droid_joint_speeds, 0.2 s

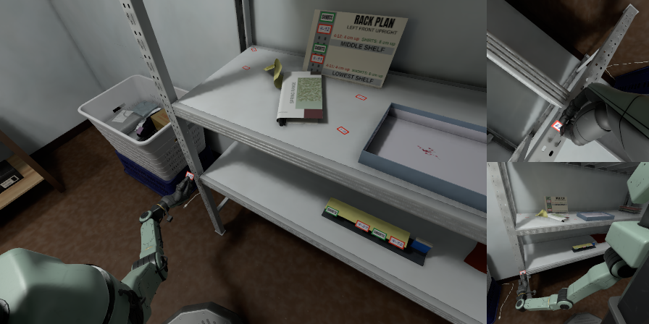R joints -79 29 42 81 63 111, 432 589 23, 77 24 59, 56 18 -81, 0, tips 20 47 148, 30 63 150, 8 62 150, -13 52 67. Torso joints 432. Camera 282 -243 962, 34 58 -74, 80 -60 -11

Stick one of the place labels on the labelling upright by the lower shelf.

[0.03, 0.06, 0.02, 0.01, -0.09, -0.08, 1.00, 0.000, 0.000, 0.000, 0.000, 0.000, 0.000, 0.000, 0.000, 0.000, 0.000, 0.000, 0.000, -0.001]
